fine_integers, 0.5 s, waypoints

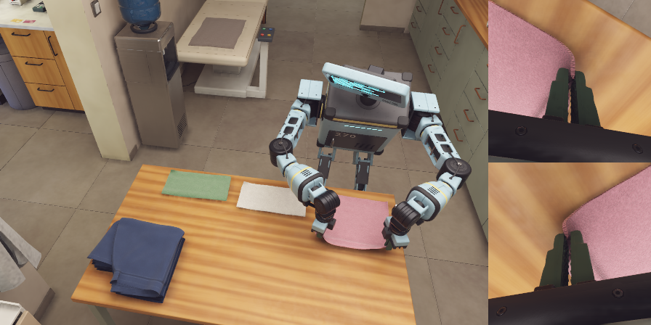R 628 -122 841, -6 3 -100, -95 32 6, 5. L 629 138 842, -5 -1 -100, 96 28 -5, 5. Base. Camera 1504 -236 2033, -70 -16 -69, -22 98 0
62833,-12232,84118,18156,-25231,-872,513,62919,13830,84181,-18605,-24840,563,525,0,0,0

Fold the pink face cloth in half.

59430,-12098,89144,19423,-24615,-109,10,59384,13958,89159,-19866,-24251,-66,665,8,-10,0
